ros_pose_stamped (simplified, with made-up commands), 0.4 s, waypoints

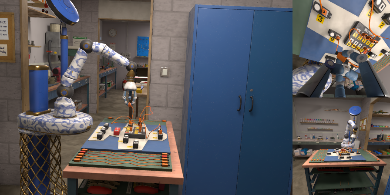R 465 166 208, 5 -16 -99, 33 -93 16, 22, tips 0 28 102, 13 3 147, -14 1 148. Base. Camera 1235 -1592 555, -34 93 -15, 93 35 4
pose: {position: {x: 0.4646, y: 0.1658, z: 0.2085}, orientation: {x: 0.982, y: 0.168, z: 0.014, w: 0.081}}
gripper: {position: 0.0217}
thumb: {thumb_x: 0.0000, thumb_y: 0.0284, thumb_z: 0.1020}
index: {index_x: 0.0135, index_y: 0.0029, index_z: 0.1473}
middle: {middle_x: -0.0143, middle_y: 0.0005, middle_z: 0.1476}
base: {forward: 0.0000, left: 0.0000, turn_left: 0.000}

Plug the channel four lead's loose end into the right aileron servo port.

pose: {position: {x: 0.5387, y: 0.0390, z: 0.2080}, orientation: {x: 0.961, y: 0.152, z: 0.046, w: 0.227}}
gripper: {position: 0.0070}
thumb: {thumb_x: 0.0000, thumb_y: 0.0281, thumb_z: 0.1014}
index: {index_x: -0.0019, index_y: -0.0013, index_z: 0.1396}
middle: {middle_x: 0.0007, middle_y: 0.0006, middle_z: 0.1416}
base: {forward: 0.0000, left: -0.0001, turn_left: 0.000}
